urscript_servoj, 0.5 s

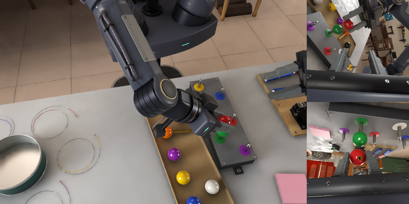R joints -1 47 -3 72 38 58 66, 616 -64 127, 15 76 -64, -99 6 -16, 34. L joints 20 63 40 50 15 87 -36, 595 75 183, -22 -92 -33, -52 -18 84, 45. Torso joints 428. Camera 870 -350 664, -56 22 -80, 37 93 0
servoj([-0.0175, 0.8250, -0.0477, 1.2538, 0.6682, 1.0122, 1.1603]) # right
rq_move(177) # right
servoj([0.3515, 1.0987, 0.6939, 0.8640, 0.2603, 1.5191, -0.6251]) # left
rq_move(150) # left
set_torso([0.428])

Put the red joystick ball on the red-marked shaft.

servoj([0.1565, 0.8456, 0.1913, 1.3691, 0.8780, 0.9913, 0.7300]) # right
rq_move(199) # right
servoj([0.3288, 1.1295, 0.7207, 0.8795, 0.2551, 1.4602, -0.5797]) # left
